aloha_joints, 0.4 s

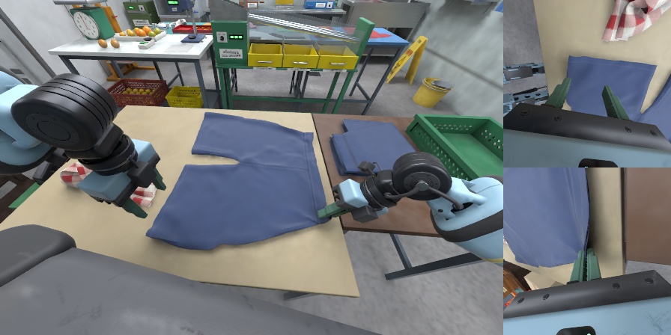R joints 88 49 -63 117 -90 76 52, 436 -128 28, -8 50 -86, 14 -85 -51, 4. L joints 132 69 -90 141 100 -94 -19, 338 272 122, -1 1 -100, 100 -2 -1, 60. Torso joints 348. Base. Camera 208 17 445, 63 14 -76, 22 -98 0
[2.305, 1.211, -1.574, 2.460, 1.754, -1.636, -0.333, 0.54, 1.540, 0.854, -1.097, 2.044, -1.568, 1.328, 0.899, 0.03, 0.348, 0.000, 0.000, 0.000]

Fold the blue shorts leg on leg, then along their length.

[2.306, 1.210, -1.575, 2.460, 1.754, -1.637, -0.332, 0.54, 1.515, 0.933, -1.074, 2.077, -1.568, 1.305, 0.919, 0.05, 0.348, -0.009, -0.005, 0.066]
